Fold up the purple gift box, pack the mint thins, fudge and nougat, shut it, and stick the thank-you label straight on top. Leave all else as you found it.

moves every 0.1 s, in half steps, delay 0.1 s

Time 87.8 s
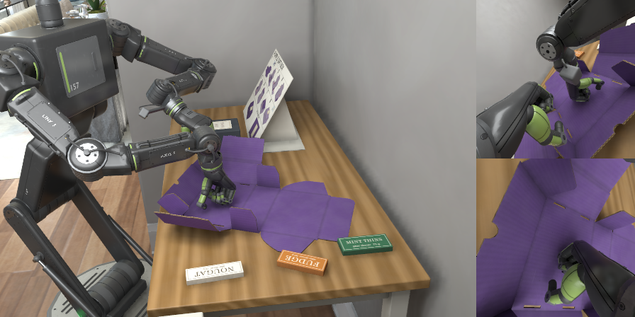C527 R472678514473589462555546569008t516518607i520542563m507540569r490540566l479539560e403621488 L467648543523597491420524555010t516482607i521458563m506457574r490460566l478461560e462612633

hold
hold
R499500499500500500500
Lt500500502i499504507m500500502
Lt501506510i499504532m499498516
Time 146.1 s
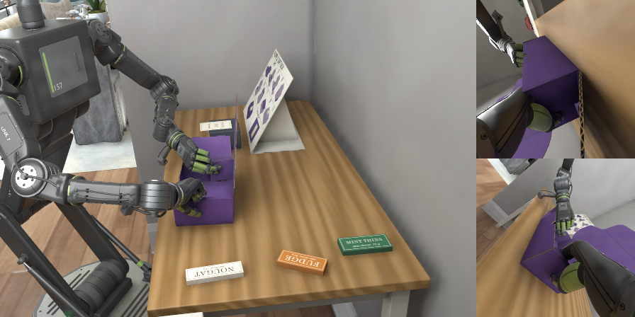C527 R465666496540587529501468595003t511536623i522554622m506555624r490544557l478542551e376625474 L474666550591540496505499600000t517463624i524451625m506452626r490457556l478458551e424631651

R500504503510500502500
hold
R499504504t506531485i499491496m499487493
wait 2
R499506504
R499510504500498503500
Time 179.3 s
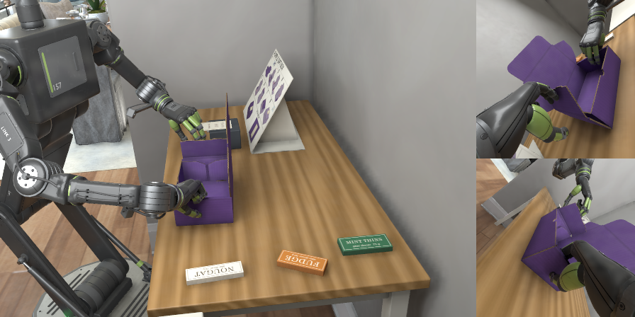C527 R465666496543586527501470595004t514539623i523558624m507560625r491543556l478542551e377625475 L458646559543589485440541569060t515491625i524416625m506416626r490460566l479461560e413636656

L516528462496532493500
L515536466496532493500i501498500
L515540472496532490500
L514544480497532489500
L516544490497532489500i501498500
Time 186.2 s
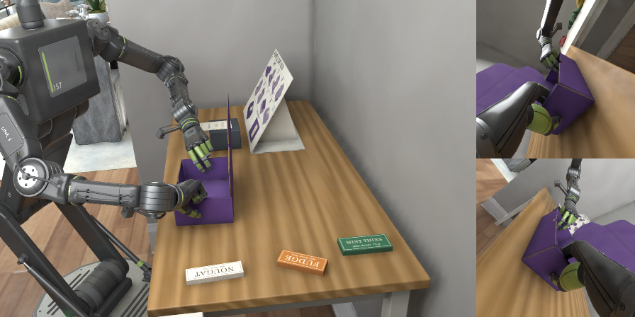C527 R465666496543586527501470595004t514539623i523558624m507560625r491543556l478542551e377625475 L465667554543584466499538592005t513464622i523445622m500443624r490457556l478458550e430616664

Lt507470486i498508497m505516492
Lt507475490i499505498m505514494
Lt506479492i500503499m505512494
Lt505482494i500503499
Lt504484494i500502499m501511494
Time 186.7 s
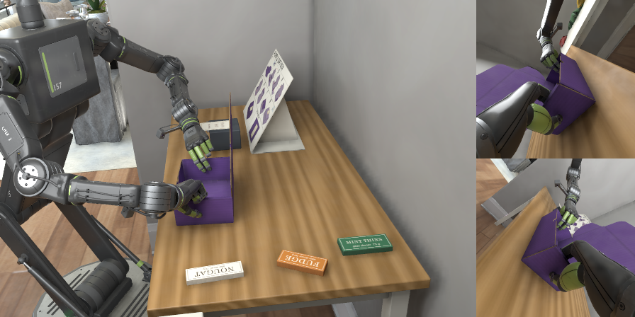C527 R465666496543586527501470595004t514539623i523558624m507560625r491543556l478542551e377625475 L466667554543583466499538592006t514464623i523444623m505443625r490457556l478458550e430616664

Lt503486495m500510495
Lt502486495i499501499
Lt502487496m500509496
L500504497501500501500t502488496
L500510497i500501500m499508496
L500514494504500501500
L500518494507500502500
L501522496t502489497
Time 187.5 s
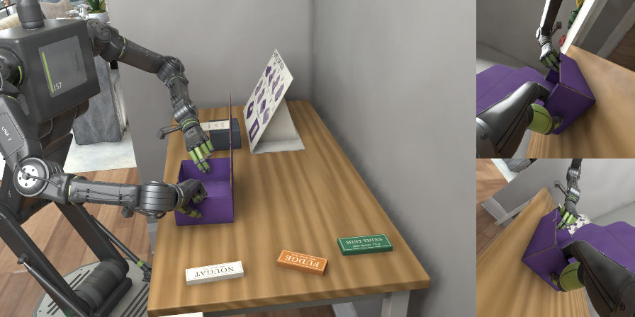C527 R465666496543586527501470595004t514539623i523558624m507560625r491543556l478542551e377625475 L466668554543584467499537593007t515465623i522444623m506443625r490457556l478458550e430616663

L501526496504500501500
L501530496506498503500
L501532496508498503500
L501538496508500503500t504489497i500499500m500506497
R496548507 L501542496507500504500
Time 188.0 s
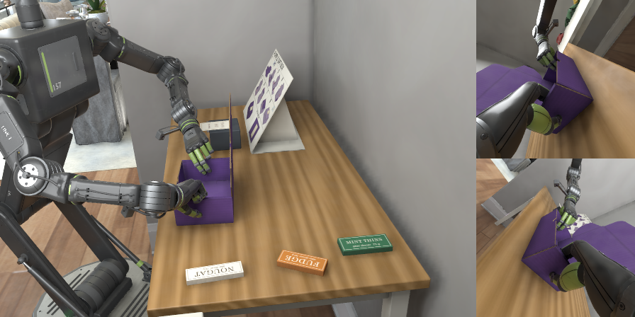C527 R465666496543586527501470595004t514539623i523558624m507560625r491543556l478542551e378625476 L466669554544584470499534594006t513464623i522444623m505443625r490457555l478458550e431616662

L501544496508500506500
L501544496511500506500i500501500
L501546496
hold
hold
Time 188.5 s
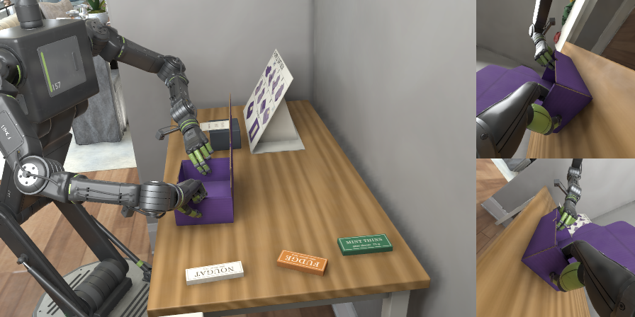C527 R465666496543586527501470595004t514539623i523558624m507560625r491543556l478542551e378625476 L466669554545585472500531595006t513464622i522443623m506443625r490456555l478458550e432616661

R494530506t502507498i499497499m499495498 L501526496t502493498m500504498
R496514504t500502500i500499500m500499500 L501512496t501498500m500501500
R497512506t500498500i500502500m500502500 L501508496t500502500i500498500m500499500
Rt500497500i500504500m500504500 Lt500503500i500496500m500496500
Rt501493500i500507500m500507500r500500501l500500501 Lt500504500i500495500m500495500
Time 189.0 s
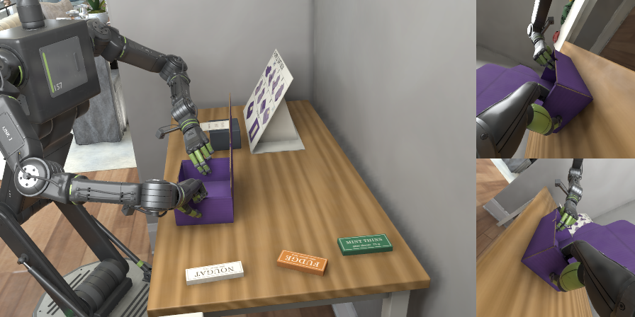C527 R465666496541588526501471596007t513537623i523558625m507560626r490543555l478542551e377625475 L466669553543586474499529596008t513466623i522443623m506442625r490456555l478458550e433614661

R496512504497500503500t502491501m500506500r500498505l500499504 Lt500502500i500497500
Rt502491501i500505501l500499503
Rt501495501r499498510l501498505 Lm500499500
Rr499499510l500500503 Lr500500499
Rl500500503
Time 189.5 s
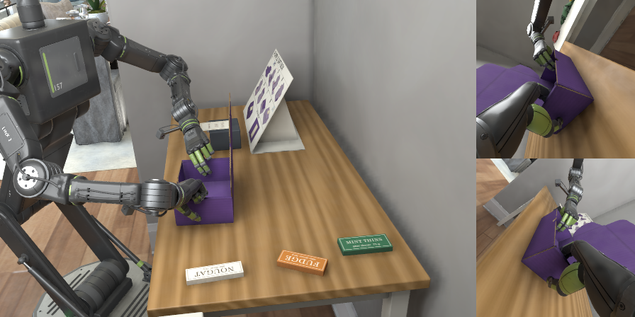C527 R465666496541588526502471596024t515527624i523566625m507567625r491540560l478540555e377625475 L466669553543586474499529596017t512470623i523439623m506437625r490456555l478458550e433614661

Ri500501500r500500508l500500502
R497506506t500495500i500506500m500505500r500501508 L497502503t501500499
R497468506t500483500i500518500m500517500r499502508 L497466503
R497426503t500471500i500528500m500528500l501499501 L497424503t501499499
R492398489499504501500t500473500i500526500m500526500r500500501 L496400510501498501500
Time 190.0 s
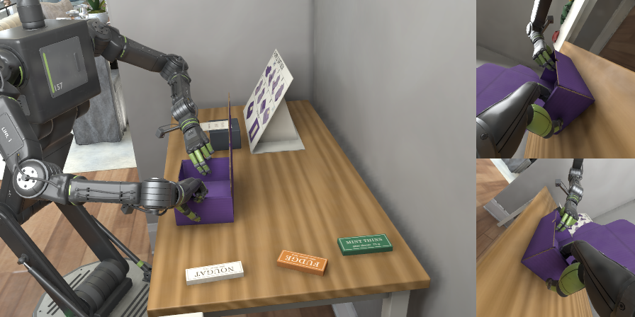C527 R465664497540588526502471596037t515521625i523573626m507573626r490540571l478540558e376625474 L466666553543587474499529596018t513471623i523439623m506437625r490457554l478458550e434613662

R481408471497508503500r501500498 L491404522503496506500t500499500r500500501
R464442446494514506500r501500497 L489422546505492511500t500501501i500498501m500497500r500501502l500500502
R452478421494522508500r500500498 L489442572507488519500t501502502i501496502m500496501r500502506l501503505
R445500411496526510500r500500498 L487458587508486523500t501503502i501495502r500504506l501503506
R445504408494526508500r500500498 L487464593509484524500r500502506l500501503
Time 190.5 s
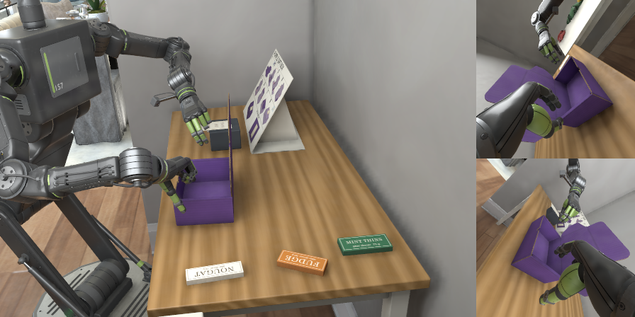C527 R458646485538591518513475596090t515494625i523599626m507599626r490541570l479539559e368621465 L465644563537591480491525596020t513471623i523437624m506435625r490458557l478459552e435597671

R445504411494526508500r500500498e440484464 L487466593509484524500t501502500r500500504l501501503
R445504411494526508500r500500498 L487466593509484524500t501501500i500499500m501499500r500499503l501501503
R446504410494526508500r500500498 L488466595509484524500r500500502
R446504410493526510500 L488468595509484524500r500500502
R446504410493526510500 L490468593509484524500l500500501
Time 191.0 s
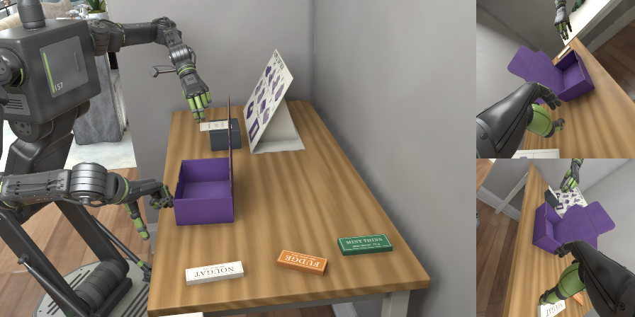C527 R444648460534594505538482591090t515494625i523599626m507599626r490540567l479539559e352618456 L461635588518598492472513595026t515473624i523433625m506433626r490459564l479462558e422582687

R446504410493526510500 L490470590510486521500r500500501
R446504410494526508500 L492474578508488520500
R446504410494524508500 L493480559507490516500
R448504411493524510500 L497488531
R451502414493524510500 L500496511
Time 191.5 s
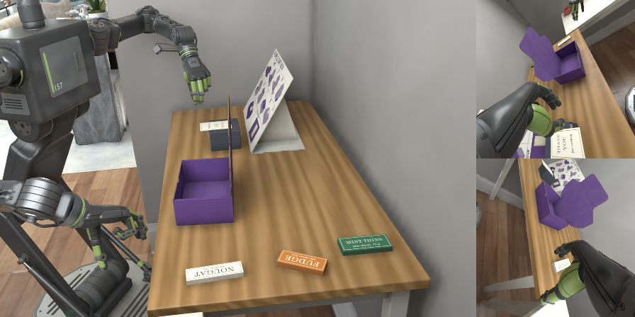C527 R429649435525596493560490580090t515494625i523599626m507599626r490540567l479539559e340612451 L458628610500600500460500591026t515473624i523433625m507432626r490460566l479462559e408574696

R457502427494522508500
R467502446496518507500
R479500470
hold
hold
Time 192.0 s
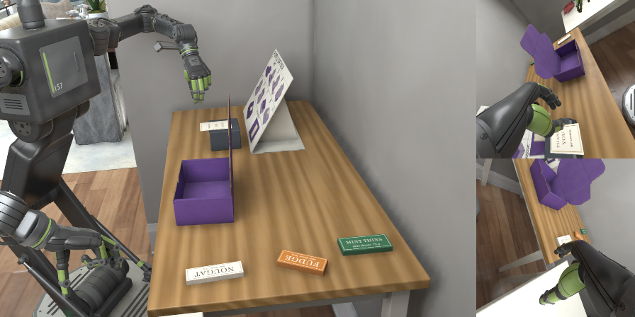C527 R420651418517597485573498568090t515494625i523599626m507599626r490540567l479539559e336608449 L458628611499600501459499591026t515473624i523433625m507432626r490460566l479462559e407573696

hold
hold
hold
L496498501
L494496503
L494496503
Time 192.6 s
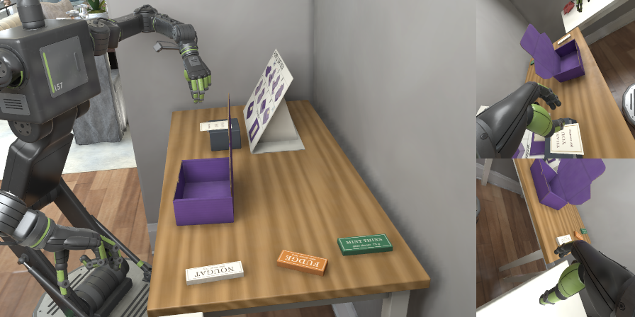C527 R420651418517597485573498569090t515494625i523599626m507599626r490540567l479539559e336608449 L458628611499600501459499591026t515473624i523433625m507432626r490460566l479462559e407573696

hold
hold
hold
B501497504
B503492512
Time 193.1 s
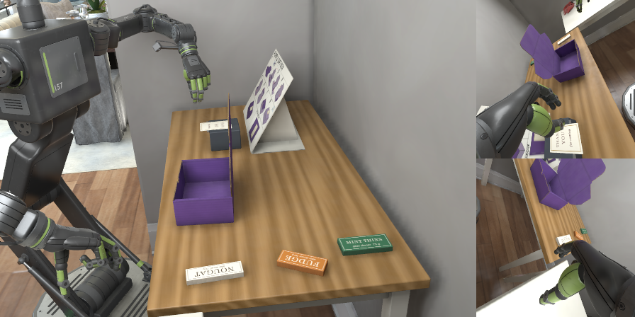C527 R420651418517597485573498569090t515494625i523599626m507599626r490540567l479539559e336608449 L457627611499600501459499591026t515473624i523433625m507432626r490460566l479462559e407573697

L497498500 B506486522
B510479532
B513473542
B516467550
R500502497 B518463557
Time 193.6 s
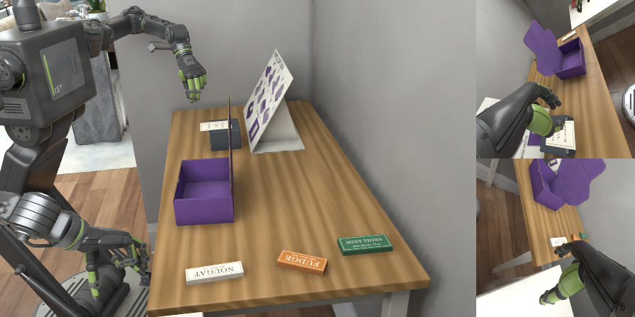C527 R438650416518597487565498576090t515494625i523599626m507599626r490540567l479539559e349608439 L453627613499600500449499586026t515473624i523433625m507432626r490460566l479462559e396573692

B520458564
B523455571
B525452576
B526450579
B526449580
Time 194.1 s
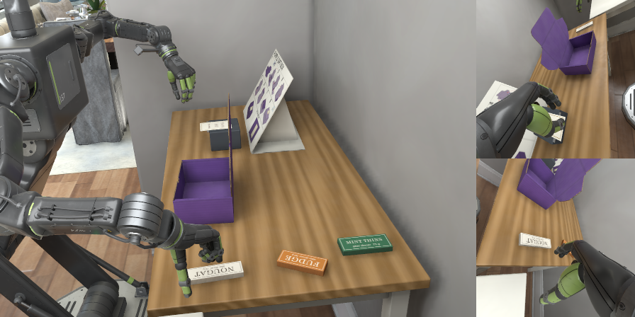C527 R480650418521597492543498590090t515494625i523599626m507599626r490540567l479539559e387608418 L444627612499600500429500570026t515473624i523433625m507432626r490460566l479462559e370573675

B526449581
B526449581
B526449579
B525452575
B523454571
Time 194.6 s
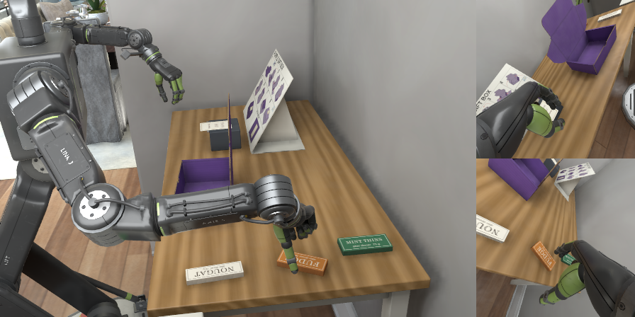C527 R527651433522597499514498599090t515494625i523599626m507599626r490540567l479539559e437608407 L435627608499600500411499546026t515473624i523433625m507432626r490460566l479462559e345573647

B521458567
B519462560
B516466552
B513472543
B511478534
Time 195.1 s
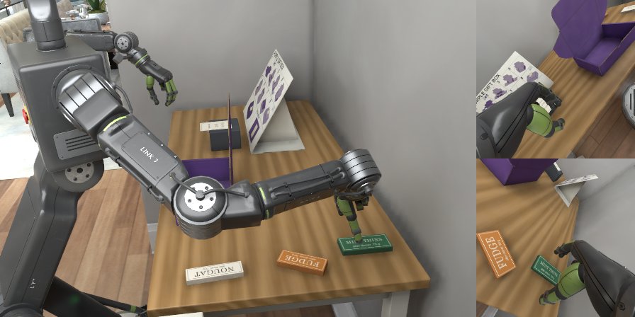C527 R558651455522597504491498600090t515494625i523599626m507599626r490540567l479539559e479608409 L429627605499600500403499525026t515473624i523433625m507432626r490460566l479462559e332573620

B508484525
B504490515
hold
hold
hold
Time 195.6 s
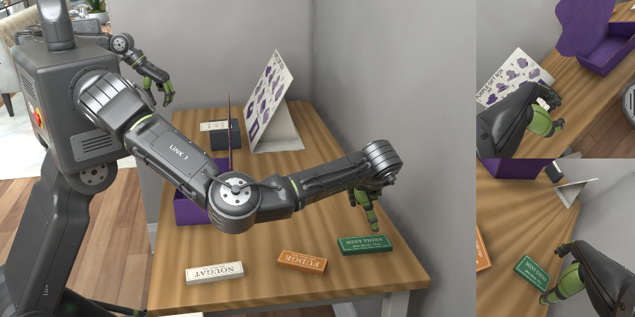C527 R566651462522597505485498599090t515494625i523599626m507599626r490540567l479539559e492608411 L428627603499600500402499518026t515473624i523433625m507432626r490460566l479462559e329573610

hold
hold
hold
hold
hold
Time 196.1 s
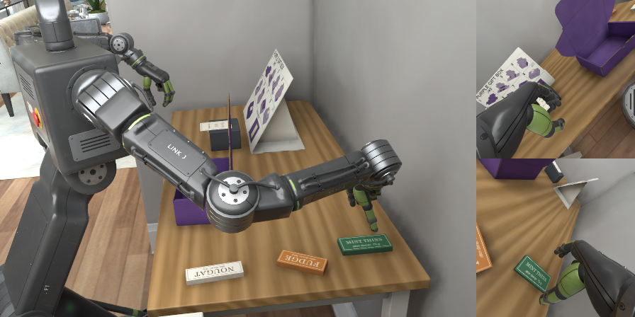C527 R566651462522597505485498599090t515494625i523599626m507599626r490540567l479539559e492608412 L428627603499600500402499518026t515473624i523433625m507432626r490460566l479462559e329573611

R504542510501508499500t500502500i500499500m500498500
R511586517501514496500t500504500i500496500m500496500
R507590513501510496500t500504500m500496500
R501566504t500504500i500496500m500496500
R497544500t500504500i500496500m500496500
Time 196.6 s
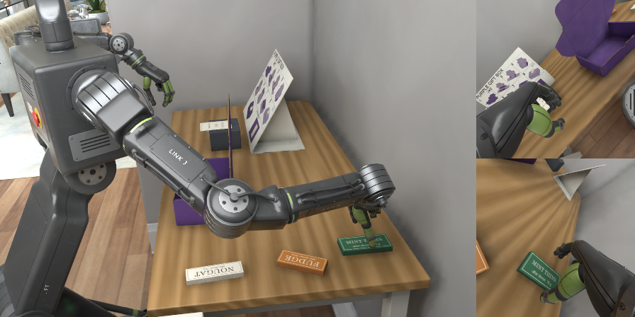C527 R567666464524597505492497600082t515498625i523596626m507595626r490540567l479539559e491614415 L428627603499600500402499518026t515473624i523433625m507432626r490460566l479462559e329573611

R497526500t500504500m500495500
R499514499t500504500i500496500m500495500
R497508500500500500500t500504500i500496500m500495500
Rm500495500
R499500499t500503500i500496500m500495500
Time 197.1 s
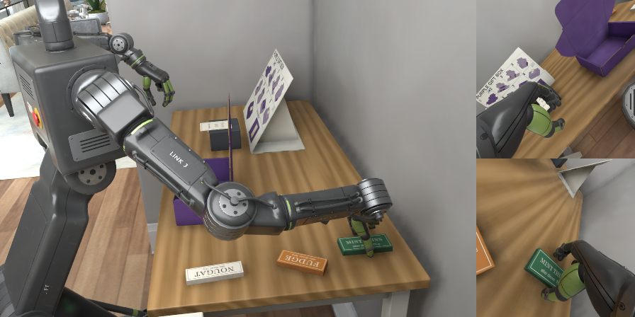C527 R567672465524597505492497600069t515504625i523589626m506588626r490540567l479539559e490617418 L427627603499600500402499518026t515473624i523433625m507432626r490460566l479462559e329573611

Rt500503500i500496500m500495500
Rt500503500m500495500
Rt500503500i500496500m500495500
Rt500504500i500496500m500495500
Ri500496500m500495500
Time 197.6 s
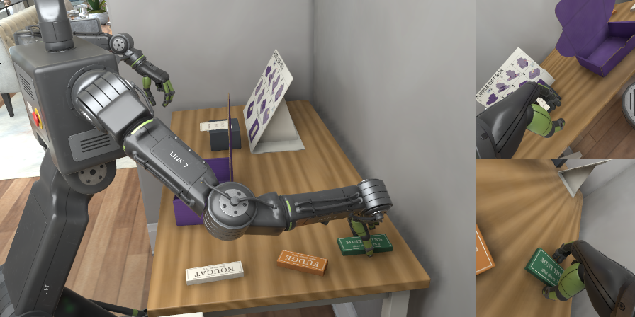C527 R567673464524597505492497600059t515508625i523584626m506581626r490540567l479539559e490617418 L427627603499600500402499518026t515473624i523433625m507432626r490460566l479462559e329573611

Rt500504500i500496500m500494500
R499496499t500504500i500496500m500494500
Rt500504500i500495500m500497500
Rt500499500i500495500m500500499
Ri500495500
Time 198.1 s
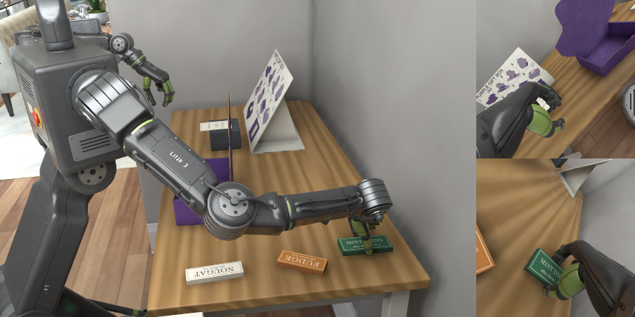C527 R567672464524597505492497600050t515511625i523577626m506576626r490540567l479539559e490617418 L428627603499600500402499518026t515473624i523433625m507432626r490460566l479462559e329573611

Ri500494500
Rt500505500i500498500m500498500
Rt501513499i500496499m500494499r500500497l500501499
Rt501521497i500494498m500491498l500500497
Rt501522497i499491498m499491498r500500497
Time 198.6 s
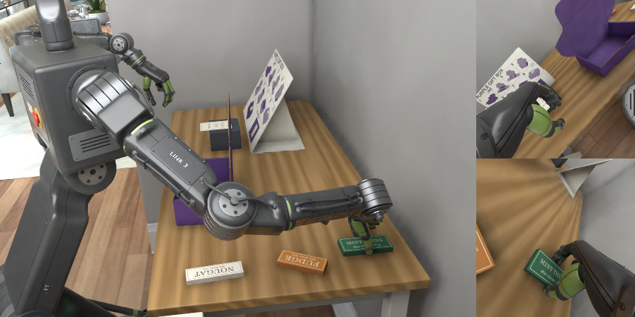C527 R567672464524597505492497600048t515512625i524575626m507575625r490540565l479539559e490617418 L428627603499600500402499518026t515473624i523433625m507432626r490460566l479462559e329573611

Rt501522496i499488498m499488497r500500497l501500497
Rr500500497
Rr500500497l501501498
Rm500489497r500500497l500501498
hold
Rr500501497l500500498
R497492500 L499498501
